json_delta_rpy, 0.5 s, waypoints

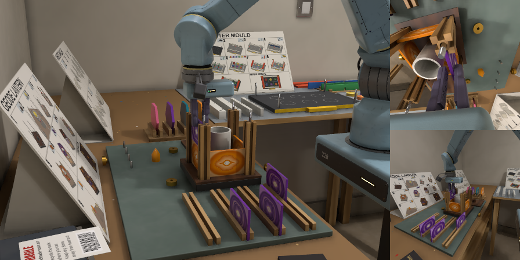R 562 27 153, 0 0 -100, 100 0 0, 12. Base. Camera 806 905 406, -25 -92 -29, -97 26 0

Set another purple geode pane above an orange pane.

{"arm": {"position": {"x": -25.9, "y": 30.5, "z": 45.9}, "rotation": {"roll": 0.1, "pitch": -0.1, "yaw": 0.1}}, "base": {"forward": 0.1, "left": 0.1, "turn_left": 0.0}}
